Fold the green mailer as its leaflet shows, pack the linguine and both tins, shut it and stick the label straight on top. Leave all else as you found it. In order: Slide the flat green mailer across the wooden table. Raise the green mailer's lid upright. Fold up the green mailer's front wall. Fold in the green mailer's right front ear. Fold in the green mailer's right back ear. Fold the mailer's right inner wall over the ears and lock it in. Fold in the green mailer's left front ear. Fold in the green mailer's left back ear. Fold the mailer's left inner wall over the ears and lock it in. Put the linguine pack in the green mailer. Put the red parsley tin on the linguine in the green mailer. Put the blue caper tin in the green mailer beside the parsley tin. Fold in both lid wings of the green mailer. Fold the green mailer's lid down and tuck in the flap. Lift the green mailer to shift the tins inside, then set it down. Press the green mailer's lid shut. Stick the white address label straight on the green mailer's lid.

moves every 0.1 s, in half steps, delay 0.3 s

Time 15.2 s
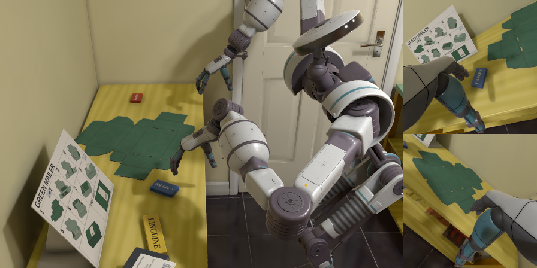C532 R515741745500600500402500482119t521486652i530630654m506630655e617606770 L492745594500600500598500519119t522514652i530370654m506370654e559714493

hold
R500494500e500494500 L500494500e500520507
R500480500e501480498 L500478500e501546520
R500462500e500462493 L500462500e501554530
R500450500e493440478 L500450500499500502500e499546536
R500446500e489430468 L500448500e498534538
R500454500e491444481 L500456500e500522534
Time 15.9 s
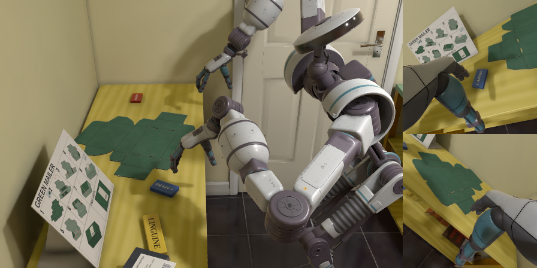C532 R515736744500600500402500482119t521486652i530630654m506630655e617601769 L492739594500600500598500519119t522514652i530370654m506370654e559722496

R500460500e495454494 L500462500e503518534
R499466502e500466510 L499466502e506522536
R499478502e505488531 L500478503e508530540
Re504500525 L500496503e507536535
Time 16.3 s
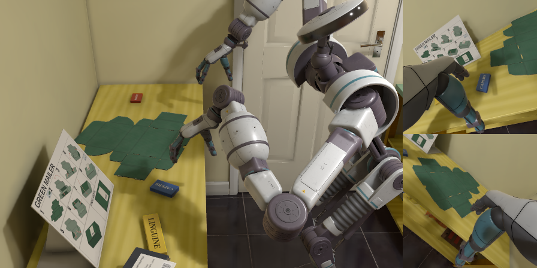C532 R515727744500600501402500481119t521486652i530630654m506630655e616589765 L492730594499600500598501519119t522514652i530370654m506370654e559727503

L502504501498500499500e502524518
L500502500
L498496496500500500500
R501498498 L498498499
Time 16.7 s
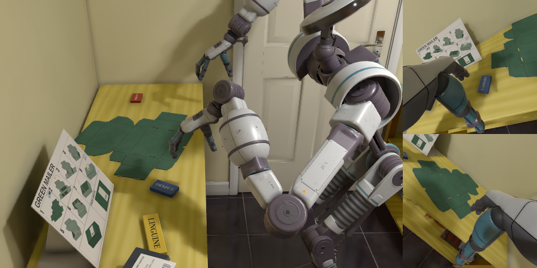C532 R515724745500600500402500482119t521486652i530630654m506630655e616587769 L492728594500600500598500519119t522514652i530370654m506370654e561733510

hold
hold
R499502502
R496504499
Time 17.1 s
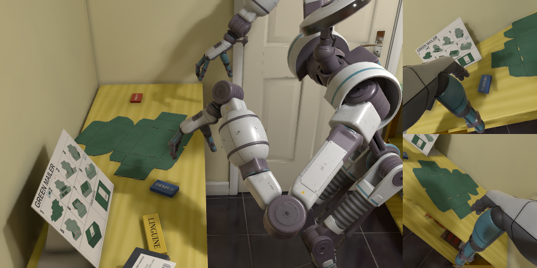C532 R515724744500600501402500482119t521486652i530630654m506630655e616587768 L492728594500600500598500519119t522514652i530370654m506370654e560733510

R494506498
R494510498
R494512498
R491512499
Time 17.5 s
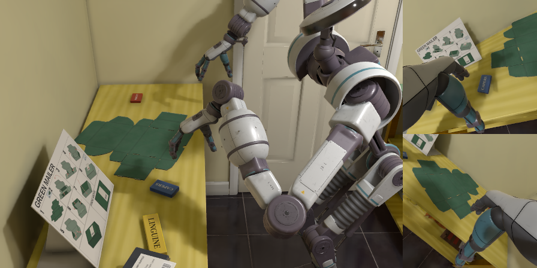C532 R515725744500600501402500482119t521486652i530630654m506630655e616589770 L492728594500600500598500519119t522514652i530370654m506370654e560733510

R490514498501498498500
R489516495e488524524
R486518492e493536534
R485518494e494544540
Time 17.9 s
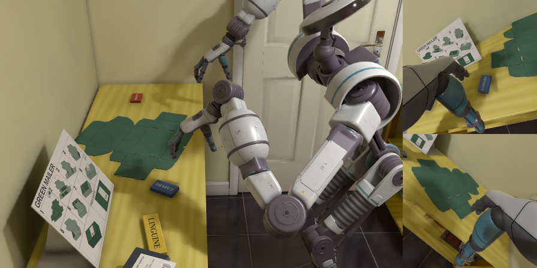C532 R513727744501600501402501481119t521486652i530630654m506630655e615594776 L492728594500600500598500519119t522514652i530370654m506370654e560733510

R483520496498498499500e492546539
R481520492
R478522489e490556542
R476522488e489562546
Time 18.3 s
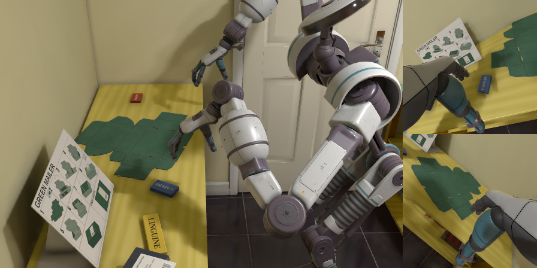C532 R510731743501600501402501480119t521486652i530630654m506630655e613602783 L492728594500600500598500519119t522514652i530370654m506370654e560733510

R478524487e486566544
R476524486502498501500e483570542
R474524482e481574541
R471522479e478576538
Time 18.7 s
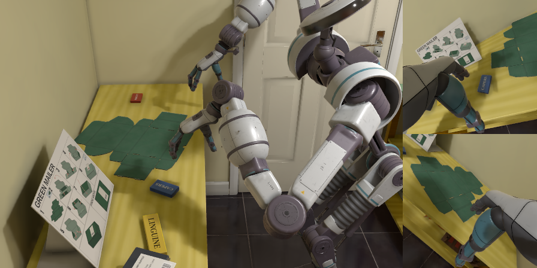C532 R505736740502600500402502480119t521486652i530630654m506630655e610614792 L492728594500600500598500519119t522514652i530370654m506370654e560733510

R470522476e475580536
R468522475e473582532
R468520473e470586528
R467520470500498500500e468584524
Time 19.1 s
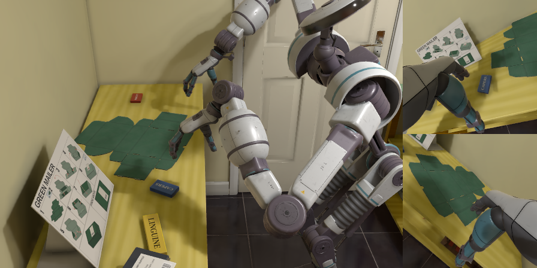C532 R499741736502600501402502479119t521486652i530630654m506630655e605630800 L492728594500600500598500519119t522514652i530370654m506370654e560733510

R466518469e465590522
R465516466e463592518
R467514464500500503500e463588511
R466514461e459588506
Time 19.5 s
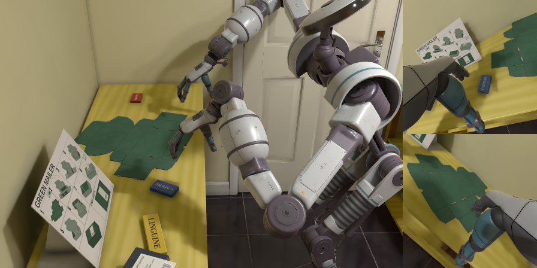C532 R491746729502600501402502478119t521486652i530630654m506630655e598649805 L492728594500600500598500519119t522514652i530370654m506370654e560733510

R467512460e456590501
R466508459
R467508457
R468504455500502500500
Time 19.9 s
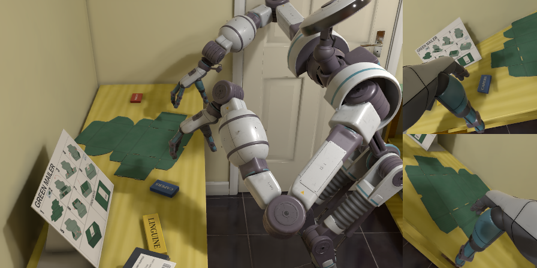C532 R485748722501600501402501478119t521486652i530630654m506630655e590668807 L492727594499600500598501519119t522514652i530370654m506370654e560733510

R469504454
R472502453
R475500453499500502500
R475498453
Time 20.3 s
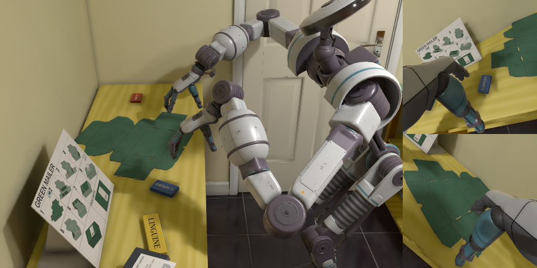C532 R478750712501600501402501479119t521486652i530630654m506630655e579687804 L492728594500600500598500519119t522514652i530370654m506370654e560733510

R476496454500502500500
R478496455
R481494455498502499500e456564462
R481492455
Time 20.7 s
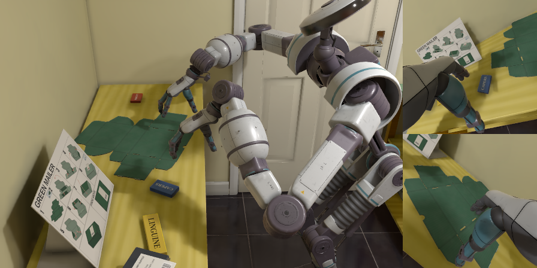C532 R472749701501600500402501480119t521486652i530630654m506630655e569702798 L492728594500600500598500519119t522514652i530370654m506370654e560733510

R484492457498500499500
R486492458500500497500e460550460
R487492459e461550458
R489492460e464544460
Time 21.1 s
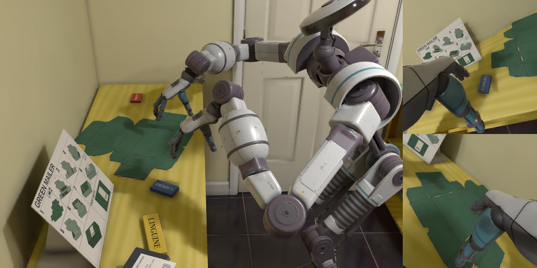C532 R468748693502600499402502480119t521486652i530630654m506630655e560714791 L492728594500600500598500519119t522514652i530370654m506370654e560733510

R491490464500502500500e468536463
R494490467498502499500e473530466
R495490469498500499500e474528464
R494492474500500497500e476526468
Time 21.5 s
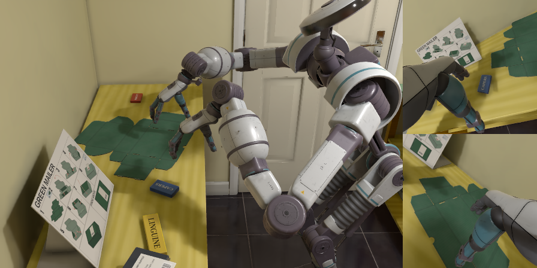C532 R466746684503600499402503481119t521486652i530630654m506630655e553723782 L492728594500600500598500519119t522514652i530370654m506370654e560733510

R494494477e477522469
R496492478e481518475
R497494480e485514477
R499494484e487512481
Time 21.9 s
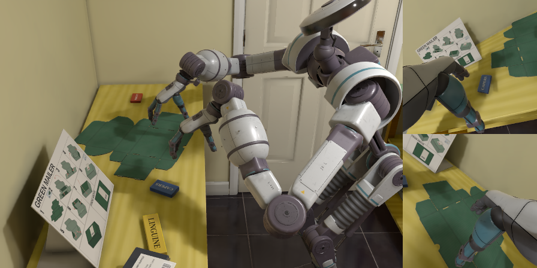C532 R465744678505600498402505481119t521486652i530630654m506630655e548729775 L492728594500600500598500519119t522514652i530370654m506370654e560733510

R498496489498500499500e490510486
R499498492
R498498496
hold
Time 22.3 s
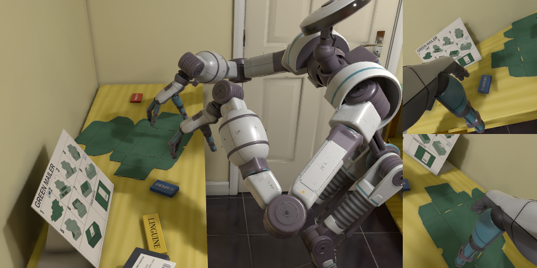C532 R464743675506600497402505481119t521486652i530630654m506630655e545731771 L492728594500600500598500519119t522514652i530370654m506370654e560733510

hold
hold
Re502522484
Re503546468
Re503558458
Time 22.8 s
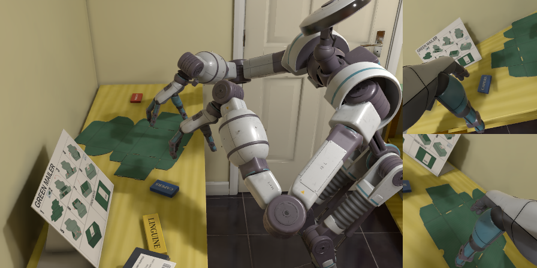C532 R464743674506600497402505481119t521486652i530630654m506630655e544732771 L492728594500600500598500519119t522514652i530370654m506370654e560733510

Re503558453
Re503558451
Re502556448
R500502500503500500500e502546452
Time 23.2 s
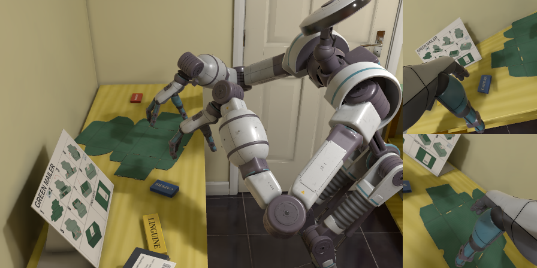C532 R464743674506600497402505481119t521486652i530630654m506630655e545743763 L492728594500600500598500519119t522514652i530370654m506370654e560733510

R500500500e500524473
hold
hold
hold
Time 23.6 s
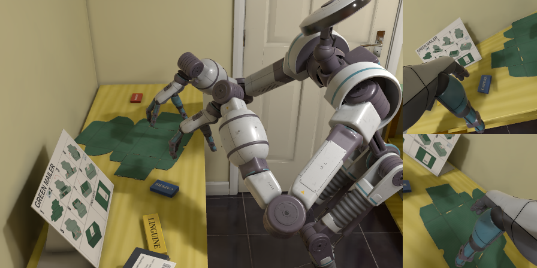C532 R464743674506600497402505481119t521486652i530630654m506630655e546752755 L492728594500600500598500519119t522514652i530370654m506370654e560733510

B499498499
B495494496
B490488492
L504498505 B484481487
B479475483
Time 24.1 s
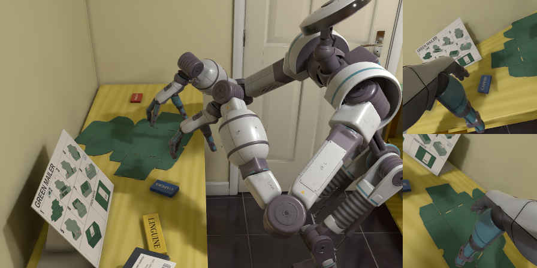C532 R464743675506600498402505481119t521486652i530630654m506630655e547752756 L492728595500600500598500518119t522514652i530370654m506370654e560733511

B475471481
B473468479
B471466477
B470465476
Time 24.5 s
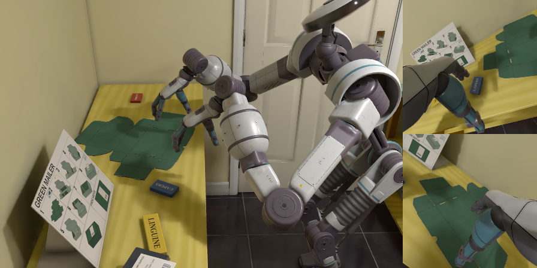C532 R471743692506600498401505486119t521486652i530630654m506630655e559752771 L496728611500600500599500514119t522514652i530370654m506370654e561733526

B471466477
B473468479
B475472481
B479476483
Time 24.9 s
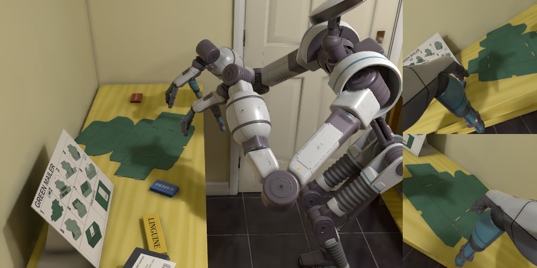C532 R485743720506600497400505492119t521486652i530630654m506630655e578752794 L504728638500600500600500508119t522514652i530370654m506370654e563733549

B484481487
B490487491
B495494496
hold
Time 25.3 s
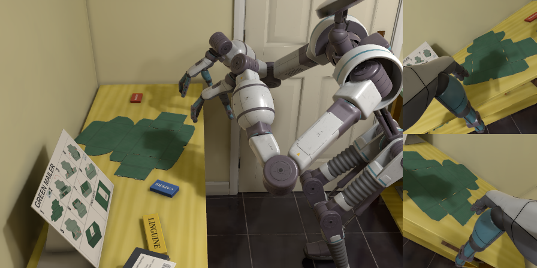C532 R499742744505600496400505498119t521486652i530630654m506630655e593752809 L513727660499600500600501502119t522514652i530370654m506370654e565733566

hold
hold
hold
hold
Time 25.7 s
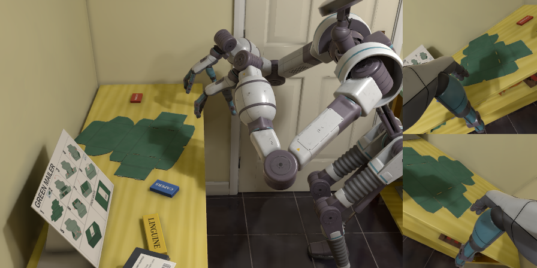C532 R500743746505600496400505499119t521486652i530630654m506630655e595752811 L513728663500600500600500501119t522514652i530370654m506370654e565733568

hold
hold
R483504496500502500500t500501500i500499500m500499500 L468508490500502500500t500499500i500501500m500501500e501472474
R464508492500506500500t500504501i500496501m500496500 L437516482501506498500t500496501i500504501m500504500e504462463
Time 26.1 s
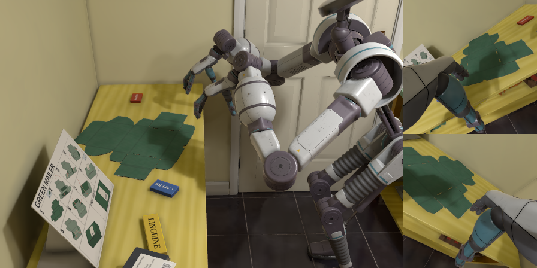C532 R500743747505600497400505499119t521486652i530630654m506630655e595752811 L513728663500600500600500501119t522514652i530370654m506370654e566733568

R448510488500510497500t500507501i500493501m500492500 L412522472501508496500t500493501i500507501m500508500e506474470
R438514483500510497500t500509501i500491501m500490500 L400528469501510496500t500491501i500509501m500510500e506490485
R431514483501510498500t500511500i500490500m500489500 L391528467502510497500t500489500i500510500m500511500e503494492
R428516484500512500500t500511500i500490500m500489500 L391528467504510498500t500489500i500510500m500511500e498496499
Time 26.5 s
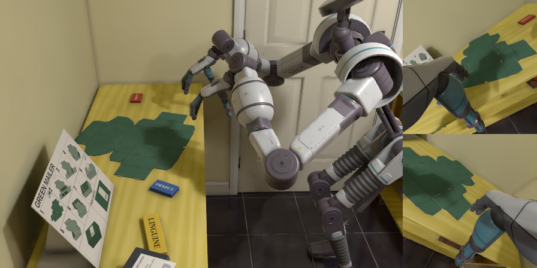C532 R495744745506600496400506502118t521489652i530627654m506628654e590752807 L505730660501600500600499498118t522511652i530373654m506372654e566728563

R428514484500512500500t500511500i500490500m500489500 L391528467503508500500t499489500i500510500m500511500e494496505
R427516483500512500500t500511500i500489500m500489500 L393528468501508498500t499489500i500511500m500511500e487500515
R427514483500512500500t500511500i500489500m500489500 L393528468501510498500t500489500i500511500m500511500e483506527
R427516483500512500500t500511500i500490500m500489500 L393528468501510498500t500489500i500511500m500511500
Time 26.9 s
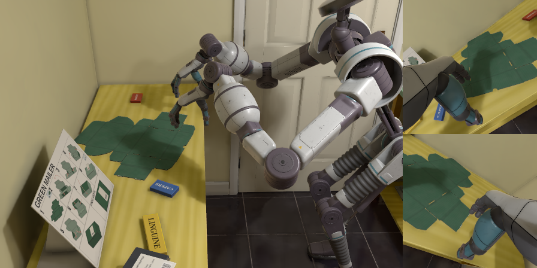C532 R481747742507600495401508510092t522502653i530614655m506614654e580751799 L483736654505600500599495491092t522498653i530386655m506386654e565726563

R427514483500512500500t500504500i500496500m500494500 L391528467502510501500t500496500i500505500m500506500
R428516484500514500500t500507500i500496500 L391528467502510501500t500494500i500504500
R430522485500514500500t500499500i500499500m500499500 L391528467500510500500t500501500i500501500m500501500
R435530484500510500500t500502500i500496500m500496500 L393528468501508498500t500498500i500504500m500504500
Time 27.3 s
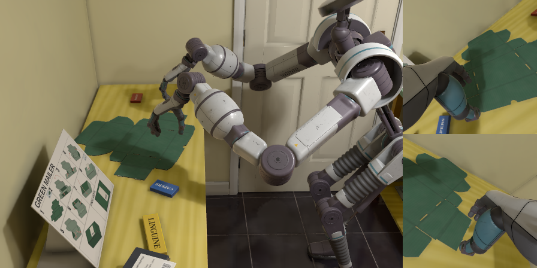C532 R465750738509599495402509519066t522515653i530601655m506601655e570748789 L460741647508600501598492484066t521485653i530399655m506399654e560726570

R452538488500508500500i500498500m500499500 L391528470500508500500t500501500i500501500m500501500
R472544495t500513499i500491499m500496499 L394530470500510500500t501488499i500508499m500504499
R488542499t500501500i500498500m500499500 L403538471500508500500t500499500i500501500m500501500
R497534500t500501500i500498500 L418550477500506500500t500499500i500501500
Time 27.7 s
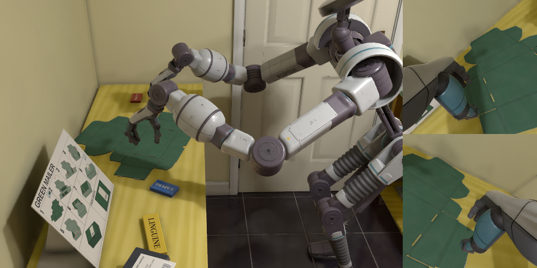C532 R450756734510599494405512527060t522517653i530598655m506598655e563746780 L435748639511599501597490476061t521484653i530403655m506403654e552721580

R500520500i500503500 L450558487500504503500t500502500e481488538
Rm500499500 L480554493i500499500m500501500e498508513
Ri500501500 L496532495m500501500
L500512500499500502500
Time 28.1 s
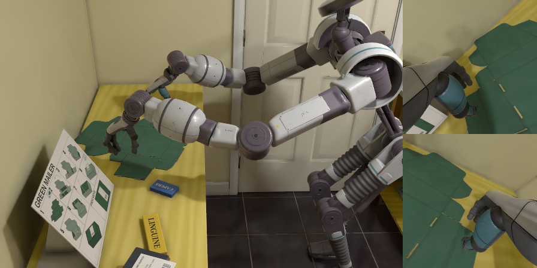C532 R448763734510599494405511528055t522520653i530595655m506597654e564749779 L418758635513599501595488471056t521480653i530405655m506403654e544715593

hold
hold
hold
hold
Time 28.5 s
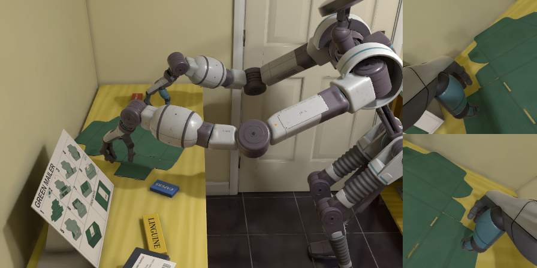C532 R449763734509599494405511528055t522520653i530596655m506596654e565749779 L418762634511599500595489471055t522480653i530404655m506404654e544717594

R500510500 L503510500
R502522501 L502522501
R502530501 L502530501
R500528500 L502526501
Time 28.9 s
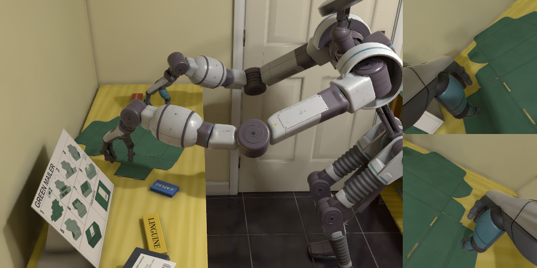C532 R448763734509599494405511528055t522520653i530596655m506596654e565749779 L418763634511599500595489471055t522480653i530404655m506404654e545717594

R500528500 L502526501
R501524498 L500524500
R501518498 L500518500
Rm500501501
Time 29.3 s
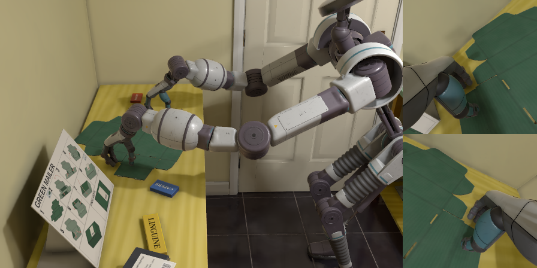C532 R449769734509599494405511528055t522520653i530596655m506596654e567751779 L418768635511599500595489471055t522480653i530404655m506404654e545720594

hold
Lm500499500
R501516498e499500504 L503516500m500498501
R511512491 L516512502
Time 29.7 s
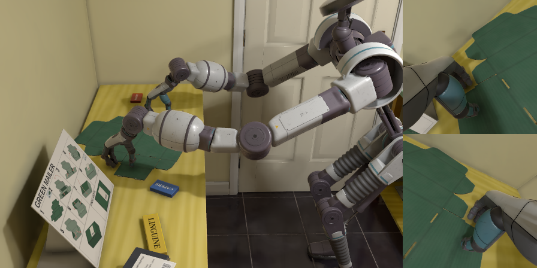C532 R449769734507600494404509528055t522520653i530595655m506595654e567752779 L418769635510600501595491471054t522480653i530405654m506405654e546720594

R519508484 L529508504i501499500
R515508486498498496500 L533508501500496497500i501500500
R502508497498494496500i501500500m500500501 L530508496500492497500
R494508505500490497500 L527508497501490496500
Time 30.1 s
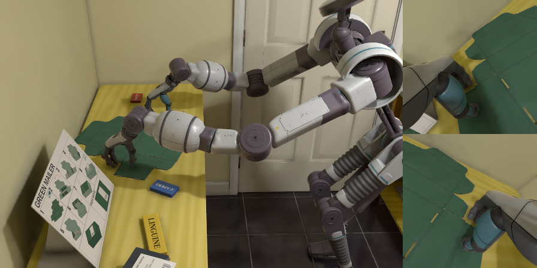C532 R450769733507600494404509528056t522520653i530596655m506597654e568752780 L420769635509600501595491471056t522479653i529404655m506404654e548723591

R489508509500488497500 L527508497501490496500
R490508510500488497500i500501500m500502502 L532508500500488497500e518510471
R490508510498488499500i499502500m500503502 L537508499500488497500m500501500
R496508512498486499500m500504502 L546508501501486496500
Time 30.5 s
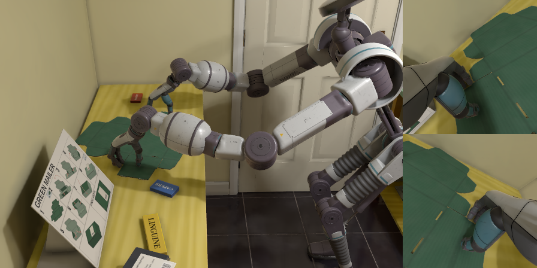C532 R450769733508600495403509523054t522520653i530595654m506594654e568752780 L426769635509600501597491477056t522479653i530404655m506403655e552727585

R504508512500486497500m500506501 L555508502501486496500m500502500
R514508512500486497500m499507501 L565508502500486497500i499501500m500502501
R525508510500486497500m499507501 L574508503500486497500
R539508510500488497500 L581508503501488496500
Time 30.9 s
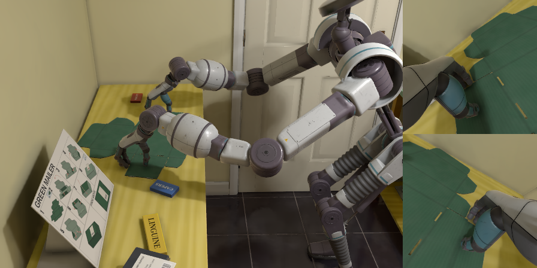C532 R449769735509600495401509514053t522520653i530596654m506592654e568751783 L435769635509600502599491486056t522479653i530404655m506403654e557730578

R550510509500490497500 L585508504501490496500
R559510507500492497500m500500501 L587508502501492496500e544518455
R563510505498494496500i500499500m500498501 L587508502501494496500e543514457
R564510503498496496500m500497501 L582508502501496496500e542512461
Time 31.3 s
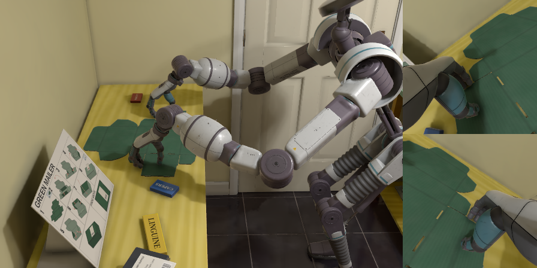C532 R457769737509600497400509504058t522520653i530596654m505600655e573752788 L452769636508600503600492496055t522479653i529404655m506404655e567736569

R565510502m500496501 L578508501501496496500e539512466
R562510502499498494500m500495501 L570508501e535510471
R558510501 L563508501e530508475
R553510501m500496500 L556508500m500501500e526504477
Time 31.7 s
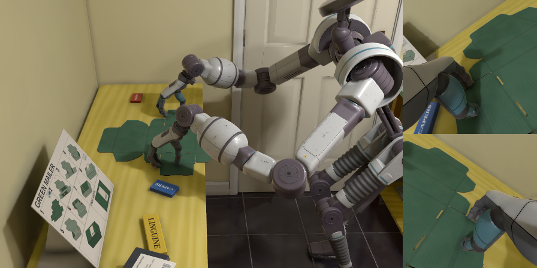C532 R468769737508600497400508500057t522520653i529596654m505600655e582756795 L467769636508600504600492499055t522479653i529404655m506404655e576739560

R547506499m500497500 L546506501
R526488501m500497500 L526488498
R504466505 L505466496
R491450506m500500499e475474504 L492450494m500499499
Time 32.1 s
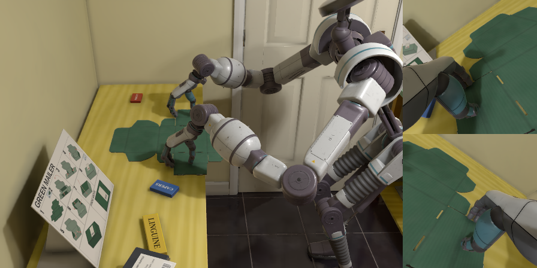C532 R479769738508600497400508499056t522520653i529596654m505597655e589758800 L480769637508600504600492500055t522479653i529405655m506404655e582740555

R492452504m500501499 L491452496
R496470502 L494468498m500499500
Rm500501500
R500500500
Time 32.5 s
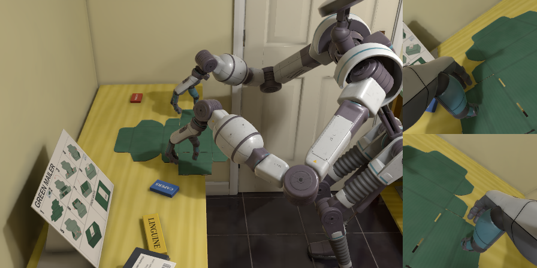C532 R480762739510599496401510499054t522520653i529595654m505594655e586754801 L481762636510599504600490500054t522479653i529405655m506405654e580737554

hold
Li500499500
Lt519491501i501487500m500494501
Lt550468493i503462495m500475503
Lt565441474i506433477m500445497
